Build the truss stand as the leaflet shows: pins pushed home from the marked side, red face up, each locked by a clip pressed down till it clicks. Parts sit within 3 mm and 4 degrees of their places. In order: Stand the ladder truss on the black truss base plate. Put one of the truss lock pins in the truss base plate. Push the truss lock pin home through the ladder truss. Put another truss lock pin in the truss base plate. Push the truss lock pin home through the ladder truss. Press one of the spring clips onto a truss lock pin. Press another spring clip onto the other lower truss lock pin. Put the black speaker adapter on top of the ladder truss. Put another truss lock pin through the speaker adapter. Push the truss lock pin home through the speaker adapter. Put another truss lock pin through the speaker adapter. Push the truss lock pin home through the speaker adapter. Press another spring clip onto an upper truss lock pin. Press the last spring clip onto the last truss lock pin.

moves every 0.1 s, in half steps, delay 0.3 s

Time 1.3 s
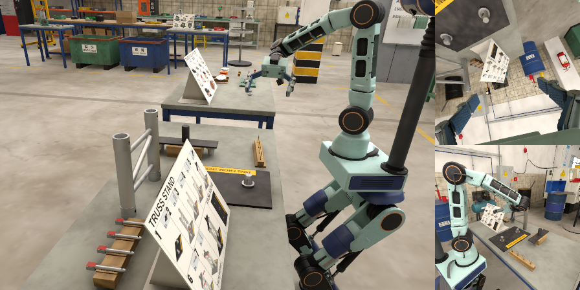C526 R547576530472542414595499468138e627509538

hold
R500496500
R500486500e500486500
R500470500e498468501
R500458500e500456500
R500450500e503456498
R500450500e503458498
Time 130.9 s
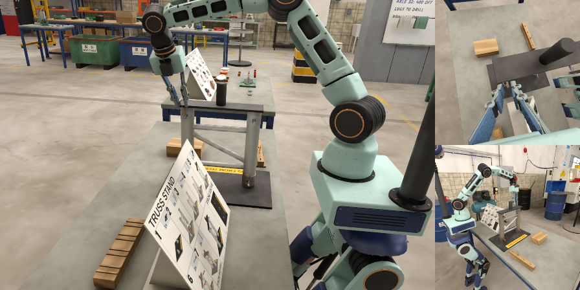C526 R472580506520592533598483490019e544501478

R500520500
R500522500
hold
R504518502
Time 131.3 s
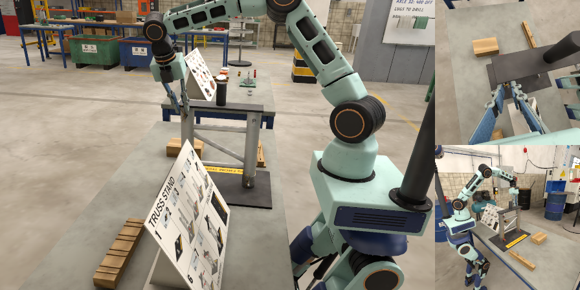C526 R472584506520592534598483489019e543501478

hold
hold
R503510500498502501500
R503502498499502506500
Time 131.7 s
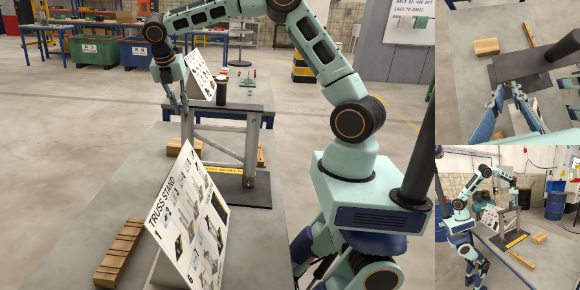C526 R472585506519592534598483489019e543501478

R503500498499500506500
R502498499500500503514
hold
hold
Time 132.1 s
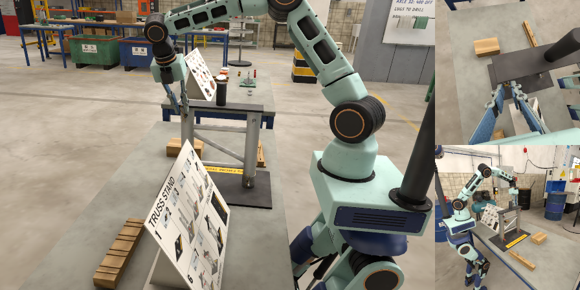C526 R472585506517592535598485489019e545500477

hold
R499496498
R496478491
R495454486500498500507e505494494
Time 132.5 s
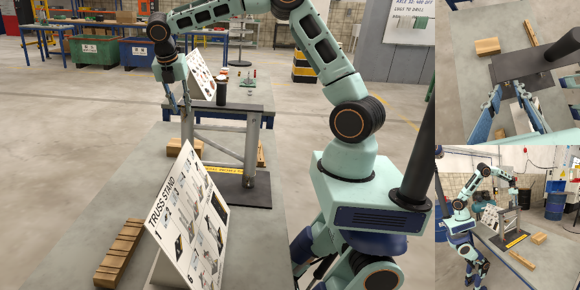C526 R472585506516592534599487489033e546499477

R503438508502492499500
R519436541502484496500
R535448566501478492500
R546460581502472489500
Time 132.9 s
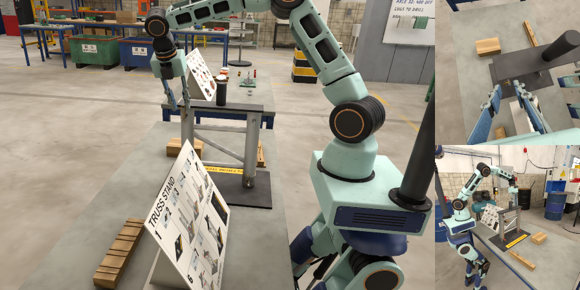C526 R471580504516593534599487490034e546499476

R554476585502470489500
R561488584503468490500e555480513
R567504582504468489500e557480512
R569516575503468488500
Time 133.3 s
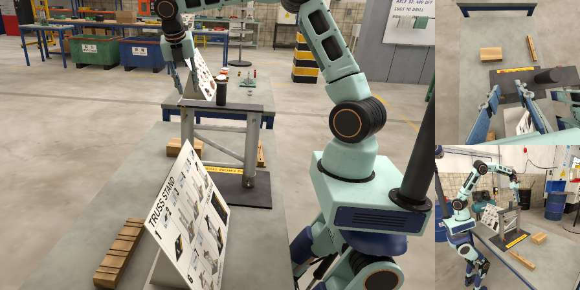C526 R478568517515591538598481506040e554494477

R570528570502470489500
R574538565501470492500
R575546559501470492500
R573550553503470490500
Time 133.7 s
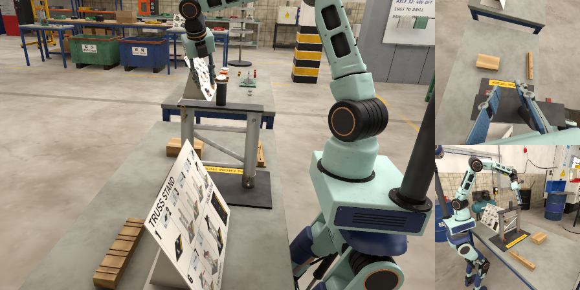C526 R492568534513589543592473528040e566490479

R571556551503470490500e539494505
R571560547503470490500
R570564543500470490500
R568566537500468490500
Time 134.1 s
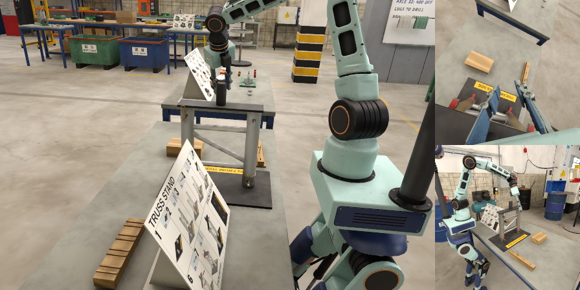C526 R509578547509588547581466548040e576487478

R569572535502466489500
R568574531503466490500
R565576526503468490500e522512526
R564580522502468489500e521518532
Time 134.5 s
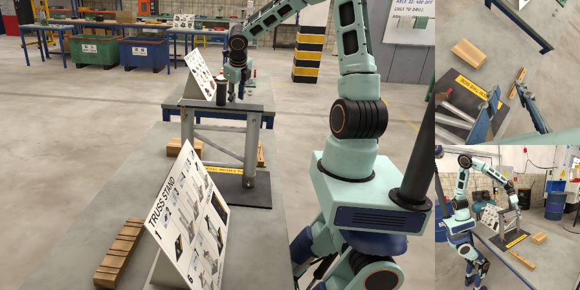C526 R524592557504587549565460565040e583486480

R560582520502468489500e517520535
R559584515503466490500e513522540
R560586513503466490500e517528545
R558584511502468489500e528538554
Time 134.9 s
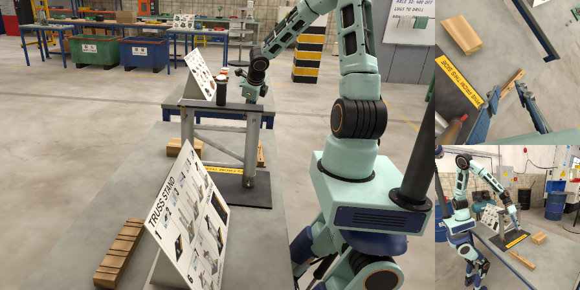C526 R538609563498586551543454578040e588489485

R551578511503470490500
R542568513502474493500
R527552512501484494500
R511536514502492496500
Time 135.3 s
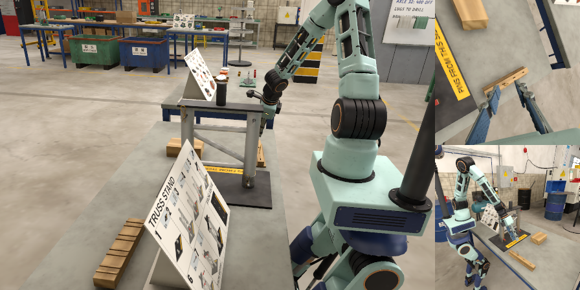C526 R551627566493586551519451585040e592496495

R501524512
R498518511
R498510507
hold
